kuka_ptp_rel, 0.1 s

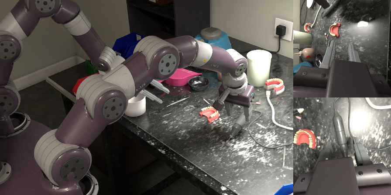R joints 5 49 11 60 10 43 -28, 650 -210 65, 29 10 -95, 30 -95 -1, 50. L joints -13 19 21 114 -52 -32 -41, 506 -7 112, 55 -55 -63, -69 13 -71, 30. Torso joints 592. Camera -198 -897 835, 49 68 -54, 77 -63 -9

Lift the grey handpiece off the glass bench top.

R: PTP_REL {A1 -0.33, A2 1.62, A3 -0.61, A4 -1.63, A5 -0.38, A6 0.65, A7 0.12}
L: PTP_REL {A1 0.01, A2 0.05, A3 -0.04, A4 -0.04, A5 -0.07, A6 0.03, A7 0.08}
